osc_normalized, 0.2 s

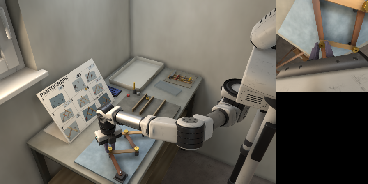R 691 310 72, 0 0 -100, -50 -87 0, 20. Camera 227 890 928, 39 -71 -59, -87 -48 1

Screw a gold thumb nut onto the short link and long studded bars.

[-0.003, -0.004, -0.016, 0.000, 0.000, 0.000, 0.78]
